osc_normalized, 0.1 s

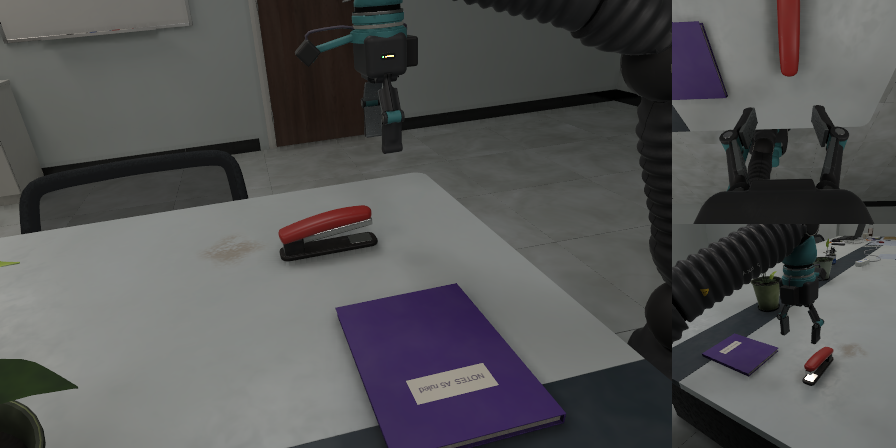R 516 -139 165, 0 0 -100, 0 -100 0, 70. Camera 704 464 352, -16 -88 -45, -97 22 -8

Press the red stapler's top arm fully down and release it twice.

[0.000, 0.000, 0.000, 0.000, 0.000, 0.000, -0.99]
